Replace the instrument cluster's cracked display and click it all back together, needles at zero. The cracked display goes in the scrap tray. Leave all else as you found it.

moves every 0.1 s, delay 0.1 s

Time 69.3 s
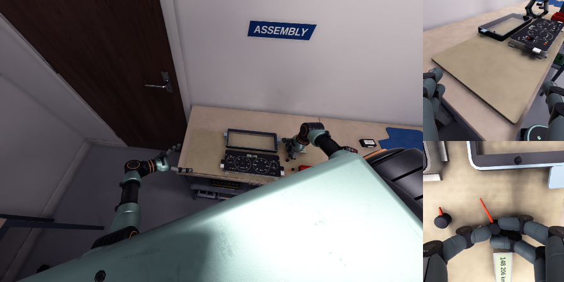C560 R610705350501600505513495599002t500489630i512513632m488502630e605609277 L465688334579542544548500413126t500575645i512426647m488426647e440626241 E480560

hold
Rt500502499i500496498
Rt500501500i500499500
Rt500499500i500501500m500502500
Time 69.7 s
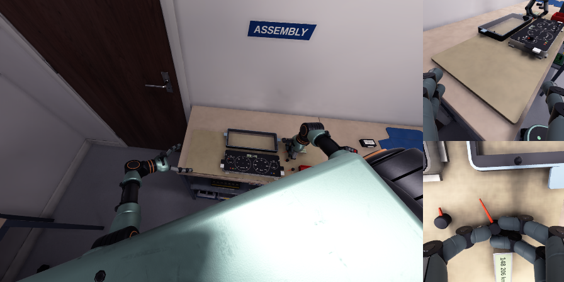C560 R610705350501600505513495599002t500489630i512514632m488502630e605609277 L465688334579542544548500413126t500575645i512426647m488426647e440626241 E480560

R499498499t500497500i500503500m500503500
R499495499t500496500i500503499m500504500
R500491498t500492500i500506499m500511500
R500488498t500493499i500506499m500513501
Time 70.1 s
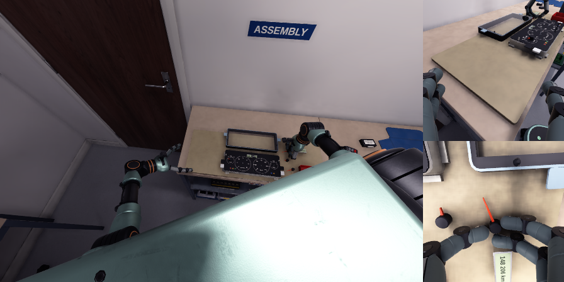C560 R610703350501600505513495599011t500484631i512518632m488507629e606608276 L465688334579542544548500413126t500575645i512426647m488426647e440626241 E480560

R500486498i500502499m500511501
R500485499m500507501
R498483499500501500500
R494480498500502500500i500499500
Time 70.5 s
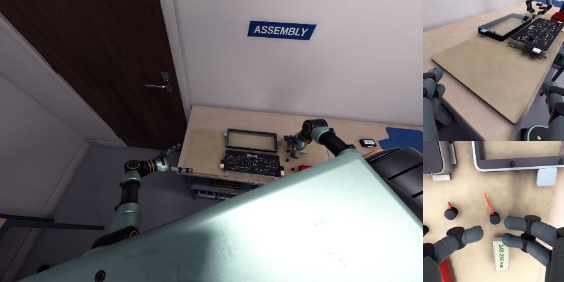C560 R610697350501600505513495599023t500479629i512520631m488518631e611604275 L465688334579542544548500413126t500575645i512426647m488426647e439626241 E480560

R487480496500504500500t500501500
R474486494500508500500t500501500
R462494491500511500500
R449498488500515500500
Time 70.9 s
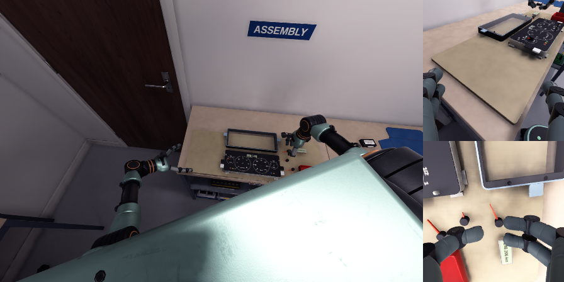C560 R599692348501600505524495597022t500480629i512520631m488519631e612604272 L465688334579542544548500413126t500575645i512426647m488426647e439626241 E480560

R442499487500517500500
R436498486500519500500
R431498485500521500500
R430499485500521500500
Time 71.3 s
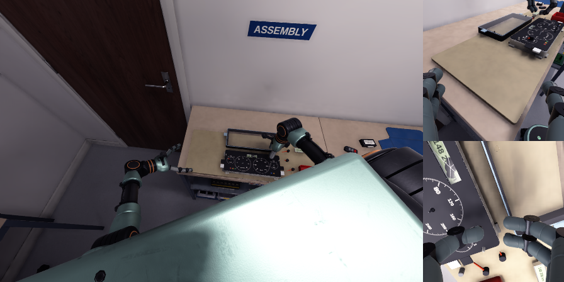C560 R572692342503600504550495586022t500480629i512519631m488519631e597617266 L465688334579542544548500413126t500575645i512426647m488426647e440626241 E480560

R429499484500521500500
R433499485500521500500
R438499486500519500500
R446499488500516500500
